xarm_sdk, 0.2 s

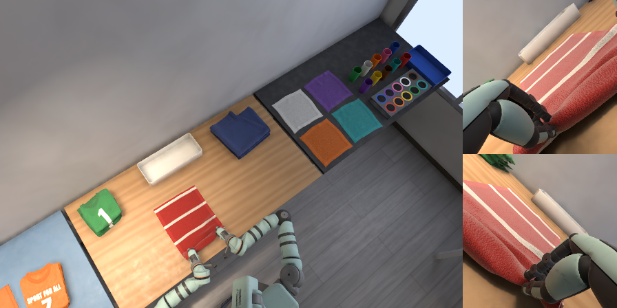R 559 -90 811, 26 10 -96, 96 -1 26, 3, tips 13 26 105, 21 38 104, 4 44 106. L 557 76 814, 25 -11 -96, -96 5 -26, 2, tips 13 -30 104, 18 -45 105, 3 -43 106. Base. Camera 329 121 2662, 28 -28 -92, -62 -79 5
right.set_servo_cartesian([558.7, -89.5, 810.7, 164.7, -5.4, 91.1])
right.set_gripper_position(31)
right.move_thumb(13.1, 25.9, 105.4)
right.move_index(20.7, 38.5, 104.2)
right.move_middle(3.8, 44.4, 105.7)
left.set_servo_cartesian([556.9, 75.8, 814.2, -165.0, -5.5, -94.2])
left.set_gripper_position(19)
left.move_thumb(13.4, -29.8, 104.3)
left.move_index(18.0, -45.4, 105.3)
left.move_middle(3.3, -42.9, 105.5)
base.move(0.0, 0.0, 0.0)

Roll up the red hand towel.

right.set_servo_cartesian([565.7, -89.8, 817.3, 172.8, -5.1, 91.4])
right.set_gripper_position(0)
right.move_thumb(13.9, 40.9, 101.4)
right.move_index(16.7, 34.1, 102.3)
right.move_middle(3.7, 39.1, 103.7)
left.set_servo_cartesian([564.2, 75.9, 820.0, -172.9, -5.5, -94.2])
left.set_gripper_position(5)
left.move_thumb(13.7, -39.3, 101.2)
left.move_index(17.4, -39.6, 103.1)
left.move_middle(3.6, -39.1, 103.7)
